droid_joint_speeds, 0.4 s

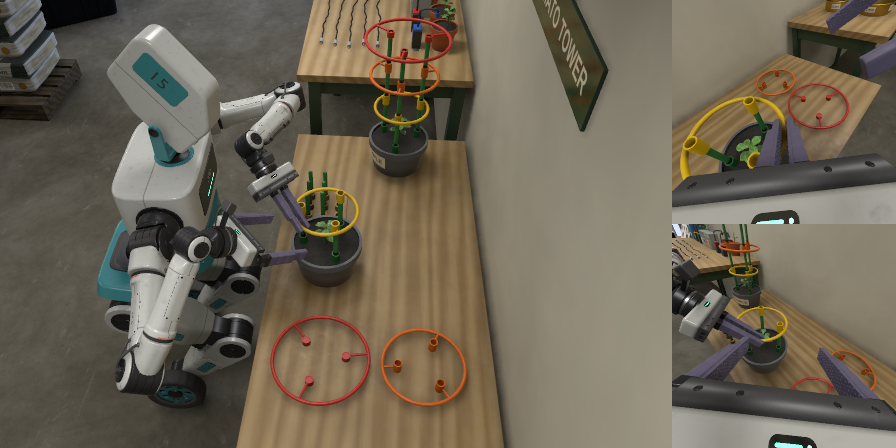R joints 15 76 37 138 -71 77 17, 368 -228 344, 65 56 -52, 63 -78 -5, 128. L joints 96 20 -77 129 -123 76 67, 399 -103 244, 54 -57 -62, -72 -69 0, 11. Torso joints 116. Base. Camera 507 -1111 1333, -1 68 -73, 100 1 -1

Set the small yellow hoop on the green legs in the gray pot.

[0.00, 0.00, 0.00, 0.00, 0.00, 0.00, 0.00, 0.00, 0.00, 0.01, 0.00, 0.01, 0.00, 0.00, 0.00, 0.80, 0.000, 0.000, 0.000, 0.000]
